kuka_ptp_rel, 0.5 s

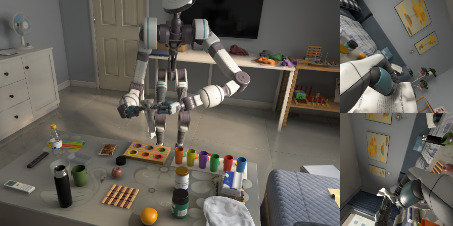R joints 20 11 10 104 126 -35 -4, 647 -231 317, 39 85 36, 91 -41 -2, 0, tips 21 48 154, 25 65 155, 9 55 80. L joints 82 33 -82 100 111 17 34, 718 -163 360, 0 -100 0, -100 0 0, 0, tips 17 -48 153, 25 -65 155, 9 -56 79. Torso joints 347. Camera 2145 -167 967, -91 7 -41, 6 100 3

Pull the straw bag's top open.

R: PTP_REL {A1 5.46, A2 11.79, A3 -3.31, A4 -3.84, A5 -1.06, A6 -4.01, A7 5.25}
R: GRIP(0.3)
R: SET_middle({middle_x 0.0, middle_y 1.3, middle_z -1.3})
L: PTP_REL {A1 -0.13, A2 0.01, A3 0.10, A4 -0.04, A5 -0.25, A6 -0.06, A7 0.20}
